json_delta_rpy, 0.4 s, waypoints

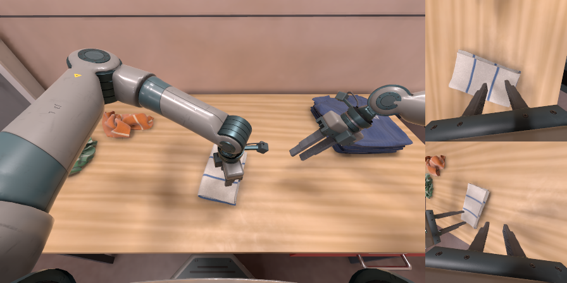R 474 -297 960, 0 50 -87, -1 -87 -50, 39. L 432 -51 888, 13 -1 -99, -97 -18 -13, 50. Base. Head 0 50. Camera 132 -3 1439, 64 0 -77, 0 -100 0

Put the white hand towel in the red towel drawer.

{"left": {"position": {"x": -47.8, "y": 31.3, "z": -41.1}, "rotation": {"roll": 1.7, "pitch": -1.4, "yaw": -24.5}}}
